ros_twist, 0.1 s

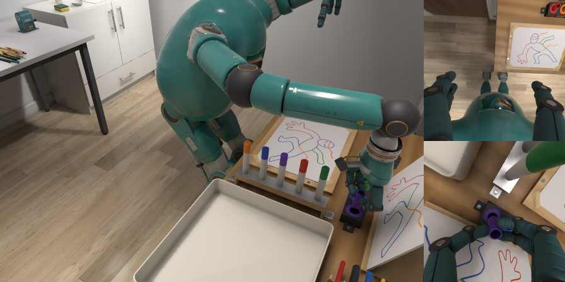R 616 -433 869, -5 8 -100, -57 81 9, 10, tips 0 -16 129, 12 12 130, -12 12 131. L 371 23 1128, 0 0 -100, 0 -100 0, 126, tips 0 75 145, 12 -74 147, -12 -74 147. Base. Camera 594 -1041 1424, -42 68 -60, 86 51 -1

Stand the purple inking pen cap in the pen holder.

right_twist: {linear: {x: -0.001, y: -0.007, z: -0.058}, angular: {x: -0.01, y: -0.04, z: 0.00}}
right_gripper: {position: 0.000}
right_thumb: {thumb_x: 0.000, thumb_y: 0.000, thumb_z: 0.000}
right_index: {index_x: 0.000, index_y: 0.000, index_z: 0.000}
right_middle: {middle_x: 0.000, middle_y: 0.000, middle_z: 0.000}
left_twist: {linear: {x: 0.000, y: 0.000, z: 0.000}, angular: {x: 0.00, y: 0.00, z: 0.00}}
left_gripper: {position: 0.126}
left_thumb: {thumb_x: 0.000, thumb_y: 0.000, thumb_z: 0.000}
left_index: {index_x: 0.000, index_y: 0.000, index_z: 0.000}
left_middle: {middle_x: 0.000, middle_y: 0.000, middle_z: 0.000}
cmd_vel: {linear: {x: 0.000, y: 0.000}, angular: {z: 0.00}}
